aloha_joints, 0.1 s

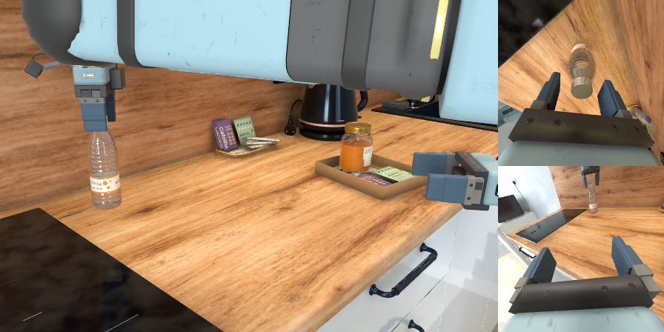R joints 29 2 -61 102 -123 25 -26, 440 234 126, 17 98 0, 98 -17 0, 94. L joints 95 68 -99 55 94 -87 -101, 611 777 172, 0 0 -100, 100 5 0, 64. Torso joints 335. Camera -207 532 366, 94 -3 -33, -3 -100 1
[1.655, 1.184, -1.730, 0.958, 1.643, -1.525, -1.756, 0.68, 0.511, 0.037, -1.058, 1.772, -2.155, 0.437, -0.447, 1.00, 0.335]

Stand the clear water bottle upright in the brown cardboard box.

[1.656, 1.184, -1.730, 0.958, 1.643, -1.525, -1.755, 0.25, 0.511, 0.037, -1.058, 1.772, -2.155, 0.437, -0.447, 1.00, 0.335]
